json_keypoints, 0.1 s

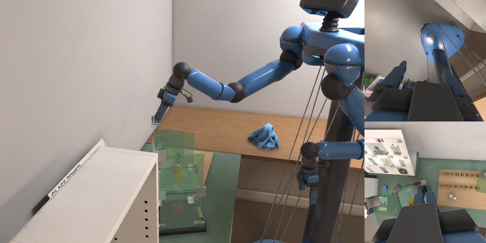R 761 17 457, 43 -4 -90, -10 -99 -1, 11. L 118 217 137, -12 0 -99, 0 -100 0, 94. Base. Camera 860 1452 1060, -13 -91 -40, -99 13 2
{"right": {"points": [709.0, 21.7, 564.7, 762.5, 32.5, 456.8, 759.3, 2.1, 456.5]}, "left": {"points": [132.5, 216.7, 256.4, 118.6, 159.6, 137.3, 118.1, 273.6, 137.2]}, "base": [0.0, 0.0, 0.000]}

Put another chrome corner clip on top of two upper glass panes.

{"right": {"points": [714.2, 40.5, 549.9, 763.2, 51.2, 440.4, 763.4, 31.2, 440.4]}, "left": {"points": [132.3, 216.7, 256.5, 118.4, 159.4, 137.4, 117.9, 273.4, 137.2]}, "base": [-0.1, -0.1, 0.000]}
